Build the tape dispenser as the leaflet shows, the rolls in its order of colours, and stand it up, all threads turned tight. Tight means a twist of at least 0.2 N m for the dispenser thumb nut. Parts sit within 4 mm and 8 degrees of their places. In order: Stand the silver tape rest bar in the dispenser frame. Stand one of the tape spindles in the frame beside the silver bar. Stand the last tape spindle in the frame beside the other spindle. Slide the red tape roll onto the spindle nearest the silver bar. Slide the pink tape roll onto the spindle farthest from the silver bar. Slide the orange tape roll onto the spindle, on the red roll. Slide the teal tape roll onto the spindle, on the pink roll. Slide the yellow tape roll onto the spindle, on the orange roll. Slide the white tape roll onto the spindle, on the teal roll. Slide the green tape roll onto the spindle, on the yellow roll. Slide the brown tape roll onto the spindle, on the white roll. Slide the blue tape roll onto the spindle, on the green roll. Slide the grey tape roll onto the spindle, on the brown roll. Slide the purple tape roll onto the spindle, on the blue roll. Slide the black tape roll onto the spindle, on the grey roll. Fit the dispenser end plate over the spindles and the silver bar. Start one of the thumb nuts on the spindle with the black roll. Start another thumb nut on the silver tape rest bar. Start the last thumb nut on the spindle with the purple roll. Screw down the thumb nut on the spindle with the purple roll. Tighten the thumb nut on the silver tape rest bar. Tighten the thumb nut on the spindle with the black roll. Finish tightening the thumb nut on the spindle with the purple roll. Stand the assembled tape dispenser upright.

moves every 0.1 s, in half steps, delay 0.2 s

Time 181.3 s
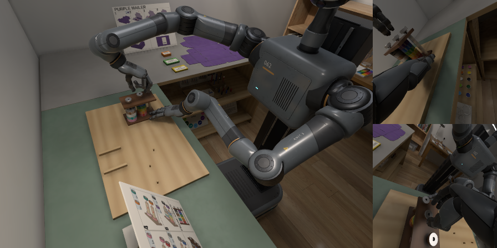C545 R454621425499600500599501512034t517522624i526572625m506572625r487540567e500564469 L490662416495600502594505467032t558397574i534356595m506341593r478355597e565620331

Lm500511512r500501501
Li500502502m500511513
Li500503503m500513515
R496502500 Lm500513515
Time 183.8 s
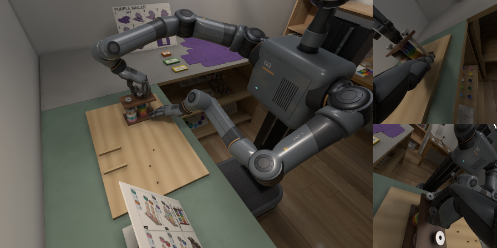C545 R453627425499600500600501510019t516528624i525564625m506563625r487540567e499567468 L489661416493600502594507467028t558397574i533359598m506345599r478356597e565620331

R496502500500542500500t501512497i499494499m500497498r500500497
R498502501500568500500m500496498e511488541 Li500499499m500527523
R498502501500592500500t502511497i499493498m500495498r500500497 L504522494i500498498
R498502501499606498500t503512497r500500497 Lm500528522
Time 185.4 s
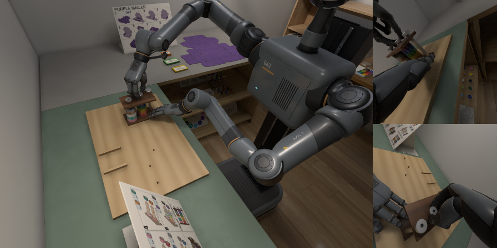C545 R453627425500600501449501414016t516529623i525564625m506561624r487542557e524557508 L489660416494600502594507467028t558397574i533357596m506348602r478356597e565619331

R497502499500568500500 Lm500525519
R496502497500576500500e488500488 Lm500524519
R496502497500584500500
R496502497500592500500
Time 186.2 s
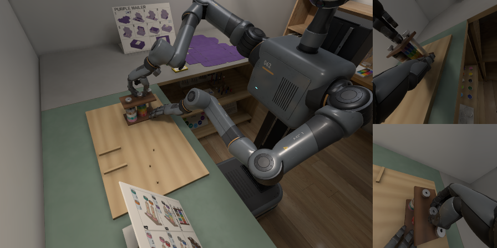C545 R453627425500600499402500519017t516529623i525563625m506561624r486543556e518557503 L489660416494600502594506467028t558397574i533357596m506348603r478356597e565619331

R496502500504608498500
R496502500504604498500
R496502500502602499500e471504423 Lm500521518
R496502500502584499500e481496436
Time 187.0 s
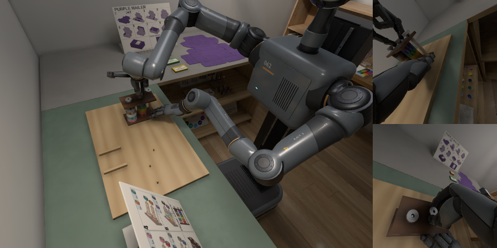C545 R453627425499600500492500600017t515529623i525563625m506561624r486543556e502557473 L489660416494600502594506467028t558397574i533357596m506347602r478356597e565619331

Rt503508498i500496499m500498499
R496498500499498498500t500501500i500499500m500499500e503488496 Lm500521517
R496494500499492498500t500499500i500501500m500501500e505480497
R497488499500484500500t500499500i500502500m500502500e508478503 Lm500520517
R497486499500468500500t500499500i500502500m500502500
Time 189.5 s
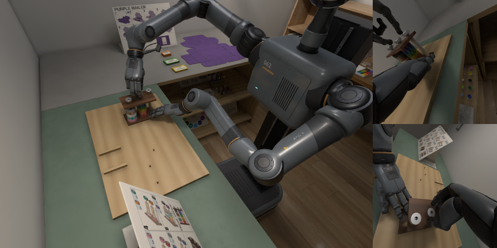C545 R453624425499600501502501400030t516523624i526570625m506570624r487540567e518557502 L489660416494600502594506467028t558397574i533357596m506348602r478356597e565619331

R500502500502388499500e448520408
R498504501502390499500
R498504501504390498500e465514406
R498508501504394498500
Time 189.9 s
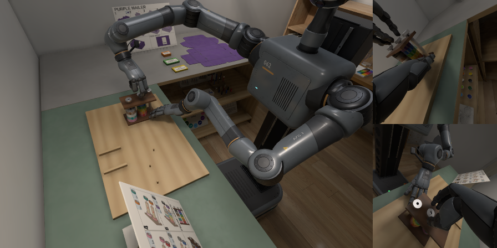C545 R453624425499600500575501434030t516523624i526570625m506570624r487540567e505562485 L489660416494600502594506467028t558397574i533357596m506348602r478356597e565619331

R496514502504422498500
R498520501504454500500e494506470
R497516504503478501500
R498506501
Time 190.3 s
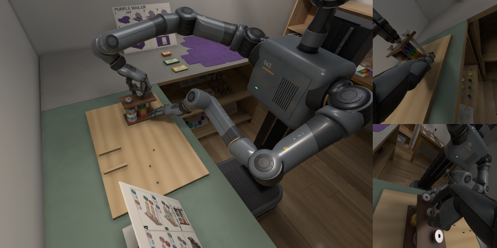C545 R453625425500600499600500502030t516523624i526570625m506570624r487540567e499566470 L489660416494600502594506467028t558397574i533357596m506348602r478356597e565619331

hold
hold
R497502499502502499500t500506500i499494500m500495500 Lm500520518
R497504499502506499500
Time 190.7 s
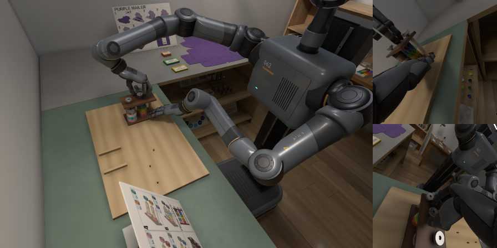C545 R453627425500600500599500511030t516523624i526570625m506570624r487540567e499566468 L489660416494600502594506467028t558397574i533357596m506348602r478356597e565619331

R497504499500510500500i499493500m500495500 Lm500519517
R497504499500514500500t501500500i499493500m500495500
R498504501500534500500i500498499m500495500
R498504501500558500500m500495500
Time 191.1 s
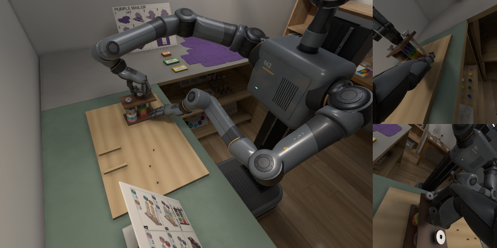C545 R453627425499600501600500506020t516528624i525565625m506565624r487540567e499566468 L489660416494600502594506467028t558397574i533357596m506347602r478356597e565619331

R497502499500582500500t500504500i500495499m500499500e516488555
R496502500500602500500t500509498i499493499m500497498r500500499
R496502500498612501500t501513496i499490498m500495497r500500497e538476590
R496502500498612501500t501514496i499490497m500494497
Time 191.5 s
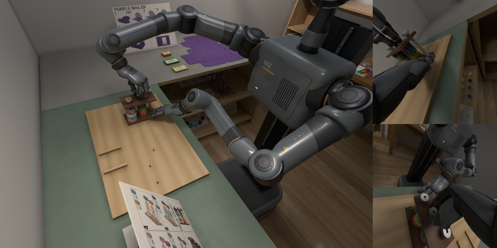C545 R454627425499600502590501457019t517527624i525563625m506562625r487540567e501565475 L489660416494600502594506467028t558397574i533357596m506347602r478356597e565619331

R496500500498610501500r500500497
R497500499497604499500t502513497i499490497r500500497
R496500500498590501500r500500497e552478559
R496500500498580501500r500500497 Lm500519516
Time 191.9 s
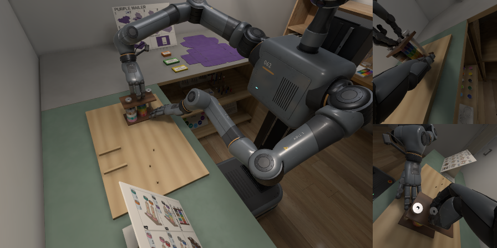C545 R454627425500600502529502404017t516529623i525562625m506562624r487541563e511560494 L489660416494600502594506467028t558397574i533357596m506347602r478356597e565619331

R496502500498568501500
R496502500499560503500r500501497
R496502500499556503500
R497502499498556501500
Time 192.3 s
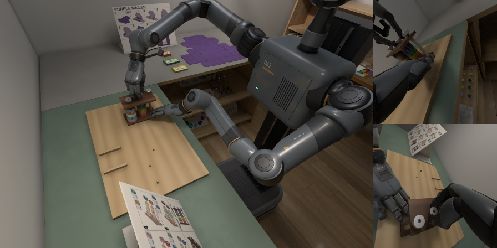C545 R453627425500600501472501404017t516529624i525562625m506561624r487541560e520557505 L489660416494600502594506467028t558397574i533357596m506347601r478356597e565619331

R497502499500558500500r500501498
R497502499500560500500
R496502500500564500500 Lm500518516
R496502500500572500500
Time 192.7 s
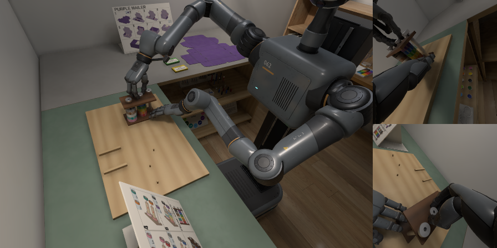C545 R454627424500600501435501424017t516528624i525562625m506561624r487542557e525556509 L489660416494600502594506467028t558397574i533357596m506347601r478356597e565619331

R497500499498580501500e486496485
R497500499498586501500
R496502500500596500500
R496502500500606500500
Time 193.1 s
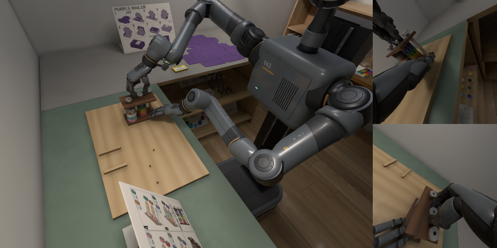C545 R454627424500600500404500471017t516528624i525562625m506561624r486542556e524557508 L489660416494600502594506467028t558397574i533357596m506347601r478356597e565619331

R496502500502612499500e440490420
R496502502502612499500
R498500501502610499500
R497500499502608499500e458498411 Lm500518517
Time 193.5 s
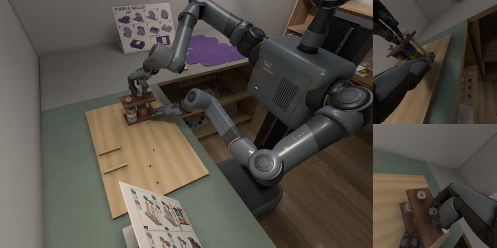C545 R453627424500600499413500548017t516528624i525561625m506561624r486542556e513556496 L489660416494600502594506467028t558397574i533357596m506347601r478356597e565619331

R497502499501604497500
R499502498501598497500e476500425
R499500498501560497500t504514496i499492498r500501500 Lm500517516
R499500498501520497500
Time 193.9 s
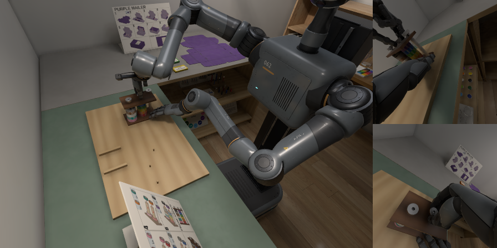C545 R453627425499600500474500597017t515528624i525561625m506561624r486542556e504556478 L489660416494600502594506467028t558397574i533357596m506347601r478356597e565619331

R499500498499504498500 Lm500517515
hold
Rt502510498i499493498m500496499
R497500499500498500500t501503499i500498499m500499499 Lm500518516
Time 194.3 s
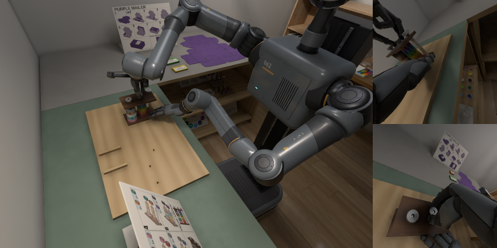C545 R453627425499600500492500600017t516529624i525562626m506561624r486543556e503555473 L489660416494600502594506467028t558397574i533357596m506347601r478356597e565619331

R497496499500494500500t500499500i500501500m500501500
R497490499500488500500t500499500i500501500
R497486499499478498500t500498500i500502500m500502500
R497488499499452498500t500498500i500502500m500502500
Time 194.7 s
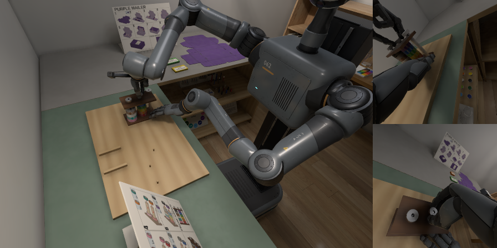C545 R453626425499600500488500599020t516527624i525563626m506563625r486543556e503555473 L489660416494600502594506467028t558397574i533357596m506347601r478356597e565619331

R498492501500428500500t500495500i501506500m500505500r500499502e520488550
R498498501500408500500t500496500i501507499m500505500r500499505e529490568
R500502500500396500500t500498500i500505499m500504500r500499505
R500502500500392500500i500502499r500499505
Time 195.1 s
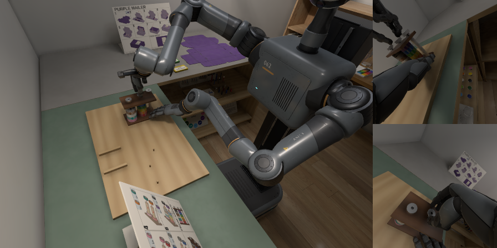C545 R453623424499600500448500585027t516524624i525567626m506567625r486543557e506553480 L489660416494600502594506467028t558397574i533357596m506347601r478356597e565619331

R497502499500390500500m500501500r500499505
R497504499499390498500r500499504
R498502501497392499500t500501500r500499503
R498502501497400499500i500499500
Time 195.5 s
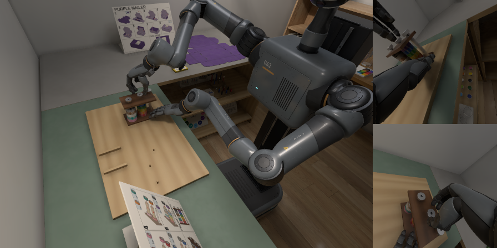C545 R453623424500600501402500519031t516523624i526571624m506570625r487541564e515555498 L489660416494600502594506467028t558397574i533357596m506347601r478356597e565619331

R498502501497406499500
R496502500497412499500e521494516
R494502501497420499500
R496502500499426498500
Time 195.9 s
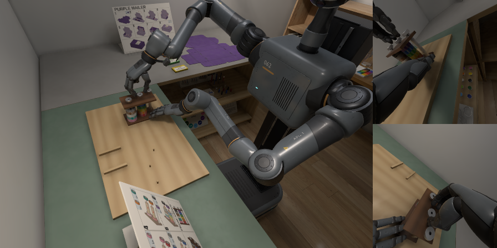C545 R454624424500600501415501447030t516524624i526570624m506570625r487540566e525556509 L489660416494600502594506467028t558397574i533357596m506347601r478356597e565619331

R496502502499428498500
R496502500500426500500
R497502499500426500500e471512477
R499502498501416497500
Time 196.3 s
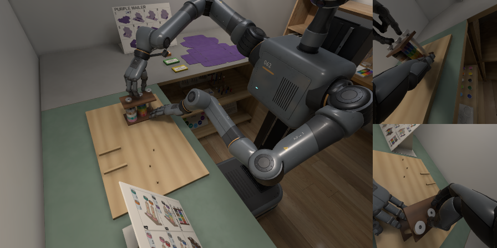C545 R453624425500600501457501410030t516524624i526570624m506570625r487540566e524555508 L489660416494600502594506467028t558397574i533357596m506347601r478356597e565619331

R498502501501402497500
R497500499499392498500
R497502499501390497500
R497504499501390497500e441526409
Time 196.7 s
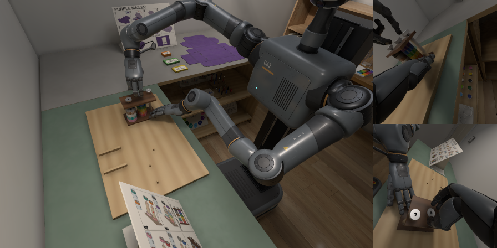C545 R453624425498600501524501403030t516524624i526570624m506570625r487540566e516558501 L489660416494600502594506467028t558397574i533357596m506347601r478356597e565619331

R497504499503388496500
R498504501504388498500e461516403 Lm500519516
R498506501504390498500
R498510501504412498500e487506437
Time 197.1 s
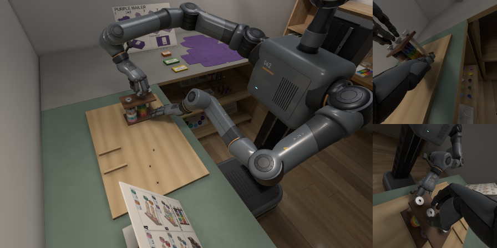C545 R453624425499600500588500453030t516524624i526570624m506570625r487540566e503564482 L489660416494600502594506467028t558397574i533357596m506347601r478356597e565619331

R498520501504442500500
R498518501503470501500
R498510501502488499500
hold
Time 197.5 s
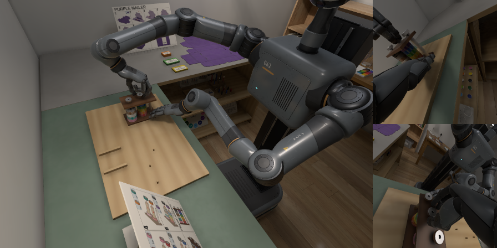C545 R454626425499600500600501508030t516524624i526570624m506570625r487540566e499566469 L489660416494600502594506467028t558397574i533357596m506347601r478356597e565619331

hold
Rt500501500m500499500 Lm500519517
R498504501500502500500t500505500i500496500m500495500
R498504501500506500500
R498504501500510500500t500505500i500496500m500495500 Lm500518517
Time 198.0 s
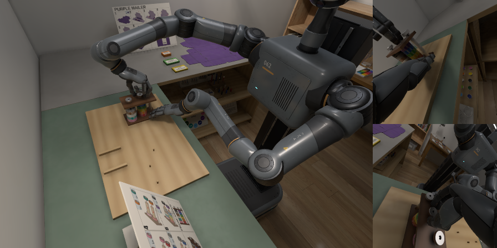C545 R454627425500600501599500511029t516524624i526570624m506569625r487540566e499566468 L489660416494600502594506467028t558397574i533357596m506347601r478356597e565619331

R497502499500516500500t500499500i500496500m500495500
R497502499500534500500i500496500m500495500
R498502501500556500500i500501500m500495500 Lm500518516
R498502501500582500500i500501500m500495500e516486555 Lm500519516
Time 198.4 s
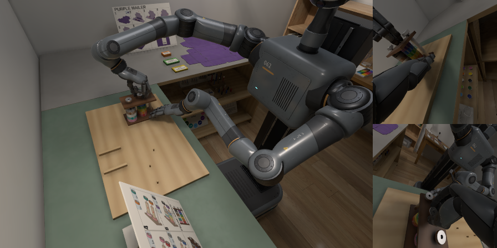C545 R454627425499600501600501500021t516527624i525565625m506563625r487540566e499566469 L489660416494600502594506467028t558397574i533357596m506347602r478356597e565619331

R497502499500602500500t501504499i500498499m500498499
R496502502498610501500t501510498i500495499m500497498r500500499 Lm500518516
R496502502497612499500t502515497i499493499m500495497r500500497e548474592
R498500501497610499500t502514497i499493499m500494497
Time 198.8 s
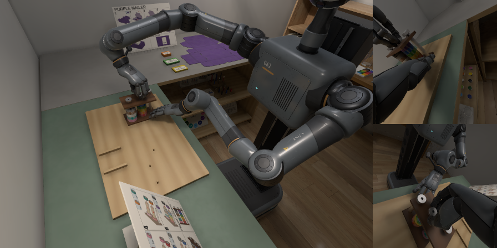C545 R454627424499600502579502439020t516526624i525564624m506560625r487540566e503564480 L489660416494600502594506467028t558397574i533357596m506347602r478356597e565619331

R500500500498604501500m500493497r500500497
R500502500498592501500i499493498r500500497
R500502500498578501500
R499502498498568501500r500500497
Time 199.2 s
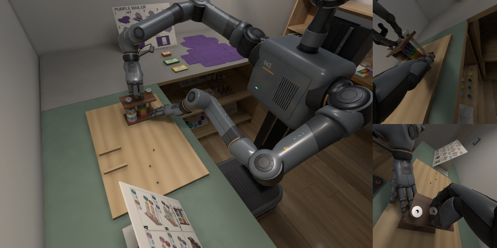C545 R453627425500600502511502401017t516528623i525563625m506560625r487540563e514559499 L489660416494600502594506467028t558397574i533357596m506347601r478356597e565619331

R499502498498560501500
R499502498500556500500r500501497
R499502498500556500500
R499502498500556500500
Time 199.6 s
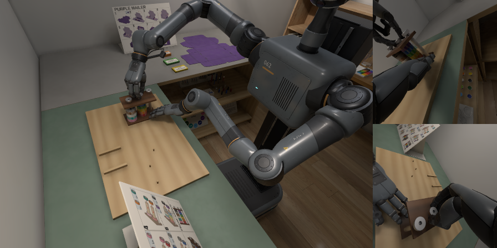C545 R453627425500600501462501408017t516528623i525563625m506560625r487540559e522557507 L489660416494600502594506467028t558397574i533357596m506347601r478356597e565619331

R499502498498558501500r500501498
R499502498500566500500e503498501
R499502498501572502500
R499502498501578502500
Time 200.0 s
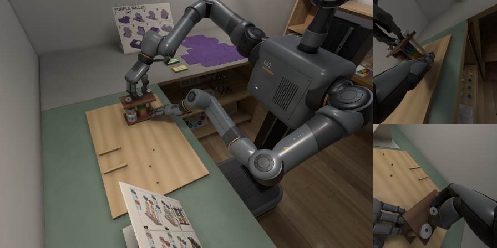C545 R454627425501600500426501433017t516528623i525563625m506560625r487542557e525557510 L489660416494600502594506467028t558397574i533357596m506347601r478356597e565619331

R499502498500586500500
R498502496500596500500
R498502496501606502500e446492435
R496502497503610501500
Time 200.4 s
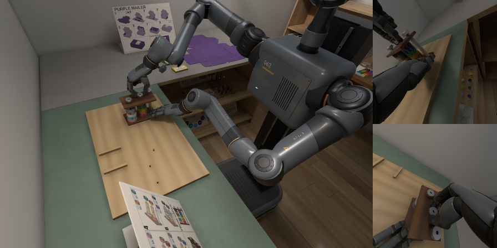C545 R454627425501600499401501489017t516528623i525563625m506560625r486542556e522557507 L489660416494600502594506467028t558397574i533357596m506347601r478356597e565619331

R496500497502610499500
R496500497502608499500e449498411 Lm500518516
R497502499504606500500
R497500499504606500500e465504415
